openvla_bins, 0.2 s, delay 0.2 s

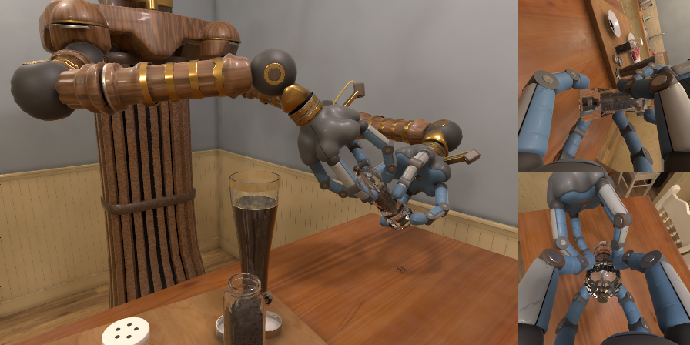R 216 20 650, 68 68 27, -24 56 -79, 44, tips 0 -32 178, 31 1 177, -1 32 178, -33 -1 178. L 271 68 674, -65 55 -52, -3 -70 -71, 68, tips 0 42 178, 47 3 178, -3 -46 178, -38 -3 177. Camera 368, 1 -97 -24

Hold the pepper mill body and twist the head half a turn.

128 128 128 128 128 128 38 128 128 128 128 128 128 128 128 128 128 128 128 128 128 128 128 128 128 120 128 137 128 136 126 128 129 118 128 117 129 129
